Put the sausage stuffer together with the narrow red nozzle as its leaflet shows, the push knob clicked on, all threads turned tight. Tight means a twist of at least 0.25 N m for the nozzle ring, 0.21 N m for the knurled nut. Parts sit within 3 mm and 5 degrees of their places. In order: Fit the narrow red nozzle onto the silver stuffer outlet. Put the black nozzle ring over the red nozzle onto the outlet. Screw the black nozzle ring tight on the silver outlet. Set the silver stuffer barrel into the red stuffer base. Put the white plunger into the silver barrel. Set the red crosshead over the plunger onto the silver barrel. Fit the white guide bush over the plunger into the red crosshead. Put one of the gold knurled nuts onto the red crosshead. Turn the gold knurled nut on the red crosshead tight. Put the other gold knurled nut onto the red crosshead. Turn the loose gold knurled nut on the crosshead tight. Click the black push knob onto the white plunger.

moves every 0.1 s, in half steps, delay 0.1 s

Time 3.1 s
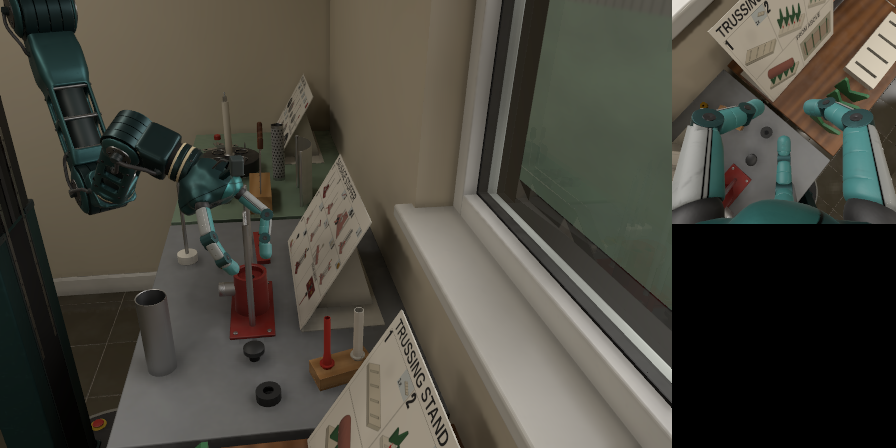C527 R464609426543581459412528462053t500465653i530518652m470518652e390604486

R498498500 B507500478
R498498502
R501498506
hold
hold
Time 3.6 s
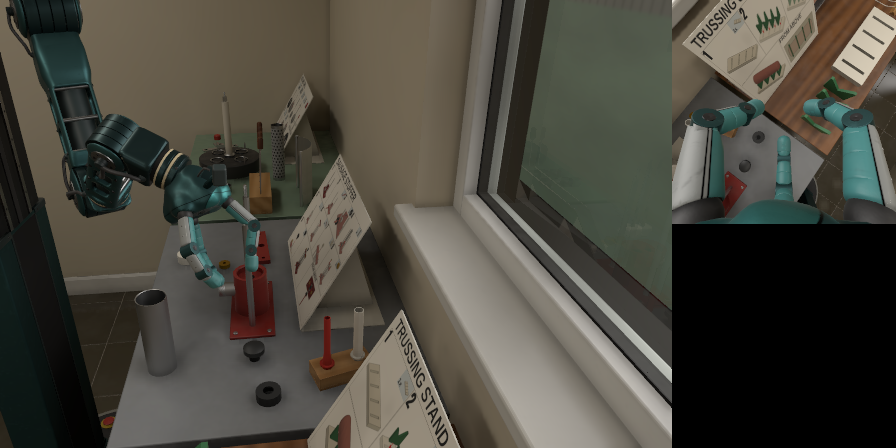C527 R460608418540581456409528469054t500465653i530518652m470518652e391604483

hold
hold
hold
hold
R498500502
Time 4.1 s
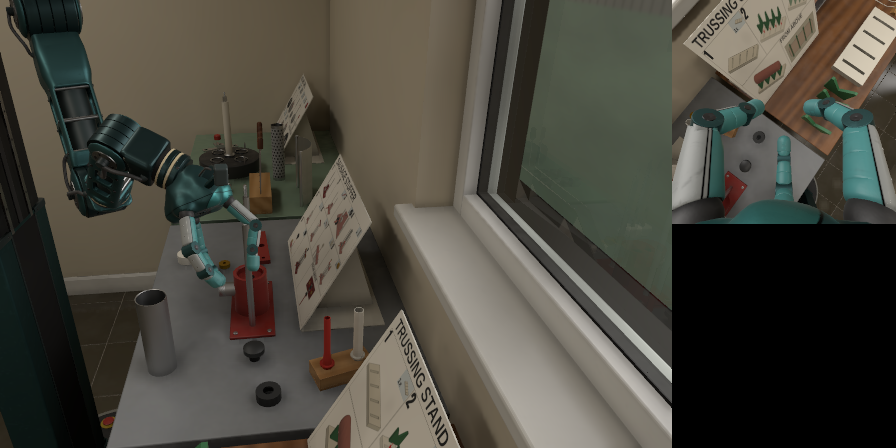C527 R460608418540581456409528469054t500465653i530518652m470518652e391604483

R498504511502502498500
R497510521506506497500
R499518539511510492500
R499526555516514489500
R504532570522520484500
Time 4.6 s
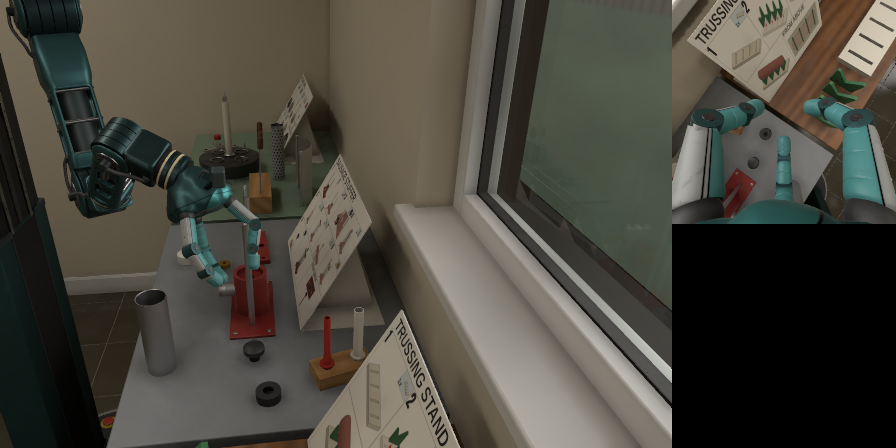C527 R460611423541581459409533476054t500465653i530518652m470518652e389607486

R512536579523526482500
R526542579527528479500
R539546570529528479500
R550552556529528481500
R558560545529526483500
